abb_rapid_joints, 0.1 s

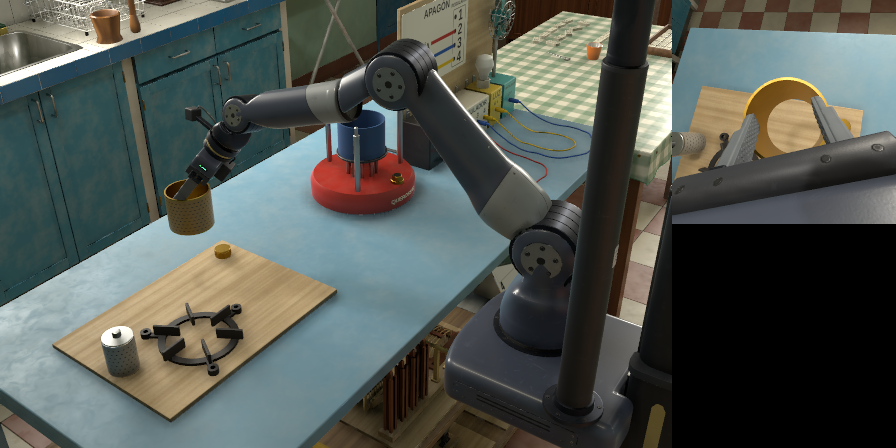R joints -8 52 54 17 37 155, 767 144 226, 58 26 -77, 40 -92 0, 62. Torso joints 535. Base. Camera -332 1063 970, 53 -67 -51, -80 -60 -4
MoveAbsJ [-8.4,51.8,54.1,16.7,36.7,154.7], vmax, fine, tool0;
g_MoveTo 62.0;
Set_torso [535.4];
Set_base [0.0,0.0,0.0];

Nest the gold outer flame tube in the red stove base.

MoveAbsJ [-3.8,47.7,56.8,16.9,38.1,154.3], vmax, fine, tool0;
g_MoveTo 64.6;
Set_base [0.1,-0.1,0.0];
